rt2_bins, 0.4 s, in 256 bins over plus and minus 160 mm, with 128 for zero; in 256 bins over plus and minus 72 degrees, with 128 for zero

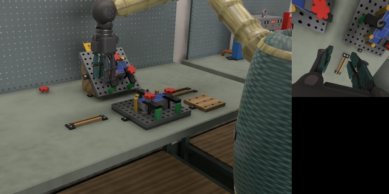R 688 -215 152, 1 2 -100, -86 50 0, 53. Base. Camera 255 806 489, 24 -90 -36, -96 -27 3

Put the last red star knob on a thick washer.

0 118 98 128 129 127 123 135 128 128 133
